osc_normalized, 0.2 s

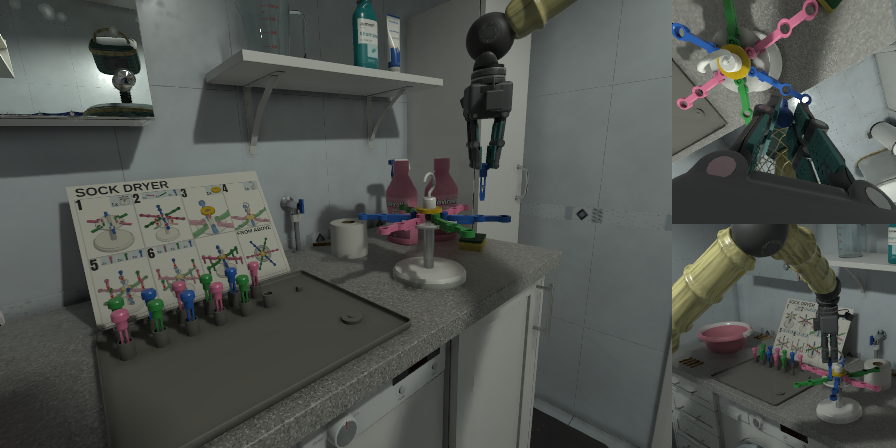R 621 -482 273, 1 0 -100, -78 -62 0, 20. Base. Camera 326 224 307, 71 -66 -22, -69 -72 -5

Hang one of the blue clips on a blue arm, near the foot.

[0.032, -0.031, -0.037, -0.004, 0.005, 0.000, 1.00, 0.000, 0.000, 0.000]
